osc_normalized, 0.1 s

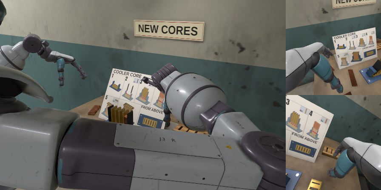R 730 -222 152, 0 10 -99, 99 -16 -2, 35, tips 21 20 153, 22 96 155, 8 54 93. L 663 333 255, 0 -42 -91, -100 0 0, 119, tips 21 14 152, 30 -130 154, 6 -130 154. Base. Camera -34 -603 612, 76 53 -38, 57 -82 -1

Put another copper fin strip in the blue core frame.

[0.131, -0.062, -0.033, -0.054, 0.003, -0.022, 0.40, 0.000, 0.000, 0.000, 0.000, 0.000, 0.000, 0.000, 0.000, 0.000, 0.000, 0.000, 0.000, 0.000, 0.000, 0.000, -1.00, 0.000, 0.000, 0.000, 0.000, 0.000, 0.000, 0.000, 0.000, 0.000, 0.000, 0.000, 0.000]
